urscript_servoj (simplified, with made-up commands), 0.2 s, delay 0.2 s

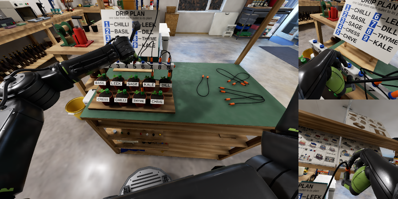R joints 134 42 -90 95 35 -71 90, 583 -216 598, 91 4 -42, 40 -40 82, 2, tips 20 33 107, 20 56 108, 6 45 63, -10 43 56, -22 42 51. L joints 93 10 -83 77 42 -72 125, 662 -62 219, 43 -57 -70, -80 -60 0, 14, tips 17 -27 107, 17 -67 108, 7 -43 74, -10 -40 66, -21 -39 59. Torso joints 375. Base. Camera 101 -18 492, 65 -14 -74, -21 -98 0
right: servoj([2.3333, 0.7304, -1.5658, 1.6533, 0.6195, -1.2441, 1.5639])
right: rq_move(249)
right: set_thumb([0.020, 0.033, 0.107])
right: set_index([0.020, 0.056, 0.108])
right: set_middle([0.006, 0.045, 0.063])
right: set_ring([-0.010, 0.043, 0.056])
right: set_little([-0.022, 0.042, 0.051])
left: servoj([1.6296, 0.1723, -1.4428, 1.3399, 0.7295, -1.2520, 2.1817])
left: rq_move(219)
left: set_thumb([0.017, -0.027, 0.107])
left: set_index([0.017, -0.067, 0.108])
left: set_middle([0.007, -0.043, 0.074])
left: set_ring([-0.010, -0.040, 0.066])
left: set_little([-0.021, -0.039, 0.059])
set_torso([0.375])
set_base([0.000, 0.000, 0.0000])

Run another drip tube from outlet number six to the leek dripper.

right: servoj([2.3711, 0.7037, -1.5976, 1.6224, 0.5846, -1.1951, 1.5576])
right: rq_move(255)
right: set_thumb([0.020, 0.040, 0.104])
right: set_index([0.021, 0.048, 0.103])
right: set_ring([-0.010, 0.042, 0.056])
right: set_little([-0.021, 0.041, 0.051])
left: servoj([1.6289, 0.1734, -1.4429, 1.3417, 0.7289, -1.2519, 2.1825])
left: rq_move(203)
left: set_thumb([0.017, -0.023, 0.107])
left: set_index([0.017, -0.071, 0.108])
left: set_little([-0.021, -0.040, 0.059])
set_base([0.000, 0.000, 0.0003])
